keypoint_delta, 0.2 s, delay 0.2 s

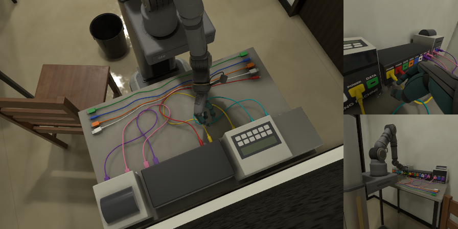R 96 894 305, 51 75 -42, -63 0 -77, 7, tips 13 26 104, 13 53 106, 5 37 63. Base. Camera 974, -5 94 35, 100 5 0

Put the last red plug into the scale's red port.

R522503508521500556534500539t500500500i500500499m500500500
